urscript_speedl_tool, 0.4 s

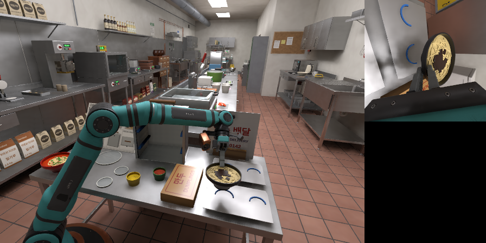R 184 490 716, -9 71 -70, -7 -71 -70, 13. Base. Camera 634, 0 36 93, 100 -1 0

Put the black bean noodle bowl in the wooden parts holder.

speedl(in_tool([0.007, -0.012, 0.009, 0.00, 0.02, -0.03]), a=5)
rq_move(255)
set_base([0.000, 0.000, 0.000])
